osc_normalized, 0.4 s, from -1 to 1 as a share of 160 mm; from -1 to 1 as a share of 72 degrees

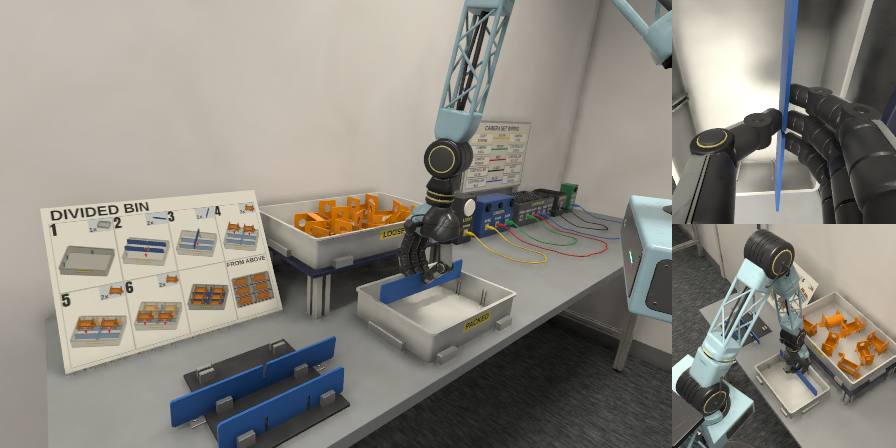R 518 -67 101, 10 -3 -99, 95 -28 11, 0, tips 0 -12 175, 30 9 178, 0 9 177, -30 8 177. Camera 232 717 454, 54 -79 -28, -82 -58 4

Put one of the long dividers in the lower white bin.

[0.000, -0.001, -0.058, -0.006, -0.001, 0.001, 1.00, 0.000, 0.000, 0.000, 0.000, 0.000, 0.000, 0.000, 0.000, 0.000, 0.000, 0.000, 0.000]
